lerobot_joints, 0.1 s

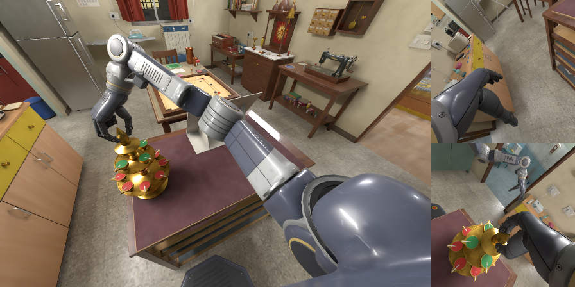R joints -10 97 -56 27 99 -100 -68, 547 94 1141, 0 0 -100, -36 93 0, 23, tips 15 28 123, 24 67 125, 6 66 124, -10 40 63, -21 39 57. L joints 88 59 -53 84 63 -82 -18, 430 556 983, 0 0 -100, -100 -9 0, 96, tips 15 12 123, 21 -106 124, 4 -106 125, -13 -107 122, -28 -104 102. Torso joints 585. Base. Head -25 45. Camera 108 -32 1449, 64 -30 -71, -42 -91 0
{"right_j1.pos": -9.7, "right_j2.pos": 97.3, "right_j3.pos": -56.5, "right_j4.pos": 26.8, "right_j5.pos": 99.1, "right_j6.pos": -99.6, "right_j7.pos": -67.8, "right_grip.pos": 24, "right_thumb_x.pos": 15.1, "right_thumb_y.pos": 28.4, "right_thumb_z.pos": 123.3, "right_index_x.pos": 23.9, "right_index_y.pos": 67.2, "right_index_z.pos": 124.9, "right_middle_x.pos": 6.0, "right_middle_y.pos": 66.5, "right_middle_z.pos": 124.3, "right_ring_x.pos": -9.6, "right_ring_y.pos": 40.0, "right_ring_z.pos": 63.1, "right_little_x.pos": -21.2, "right_little_y.pos": 39.0, "right_little_z.pos": 56.7, "left_j1.pos": 88.5, "left_j2.pos": 59.2, "left_j3.pos": -52.5, "left_j4.pos": 83.7, "left_j5.pos": 62.8, "left_j6.pos": -82.4, "left_j7.pos": -18.3, "left_grip.pos": 100, "left_thumb_x.pos": 15.1, "left_thumb_y.pos": 12.0, "left_thumb_z.pos": 123.1, "left_index_x.pos": 21.1, "left_index_y.pos": -105.7, "left_index_z.pos": 124.2, "left_middle_x.pos": 4.0, "left_middle_y.pos": -106.2, "left_middle_z.pos": 125.3, "left_ring_x.pos": -12.5, "left_ring_y.pos": -106.9, "left_ring_z.pos": 121.5, "left_little_x.pos": -28.1, "left_little_y.pos": -104.4, "left_little_z.pos": 102.2, "t1.pos": 585.0, "forward.pos": 0.0, "left.pos": 0.0, "turn_left.pos": 0.0, "pan.pos": -24.9, "tilt.pos": 44.9}

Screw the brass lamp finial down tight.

{"right_j1.pos": -5.3, "right_j2.pos": 96.1, "right_j3.pos": -58.7, "right_j4.pos": 36.3, "right_j5.pos": 100.1, "right_j6.pos": -93.7, "right_j7.pos": -55.8, "right_grip.pos": 9, "right_thumb_x.pos": 19.1, "right_thumb_y.pos": 63.4, "right_thumb_z.pos": 107.3, "right_index_x.pos": 20.9, "right_index_y.pos": 46.2, "right_index_z.pos": 117.9, "right_middle_x.pos": 4.9, "right_middle_y.pos": 48.5, "right_middle_z.pos": 116.3, "right_ring_x.pos": -9.5, "right_ring_y.pos": 40.0, "right_ring_z.pos": 60.2, "right_little_x.pos": -20.2, "right_little_y.pos": 40.0, "right_little_z.pos": 54.7, "left_j1.pos": 88.5, "left_j2.pos": 59.3, "left_j3.pos": -52.5, "left_j4.pos": 83.7, "left_j5.pos": 62.9, "left_j6.pos": -82.5, "left_j7.pos": -18.3, "left_grip.pos": 100, "left_thumb_x.pos": 15.1, "left_thumb_y.pos": 12.0, "left_thumb_z.pos": 123.1, "left_index_x.pos": 21.1, "left_index_y.pos": -105.7, "left_index_z.pos": 124.2, "left_middle_x.pos": 4.0, "left_middle_y.pos": -106.2, "left_middle_z.pos": 125.3, "left_ring_x.pos": -12.5, "left_ring_y.pos": -106.9, "left_ring_z.pos": 121.5, "left_little_x.pos": -28.1, "left_little_y.pos": -104.4, "left_little_z.pos": 102.2, "t1.pos": 584.3, "forward.pos": 0.0, "left.pos": 0.1, "turn_left.pos": 0.0, "pan.pos": -24.9, "tilt.pos": 44.9}
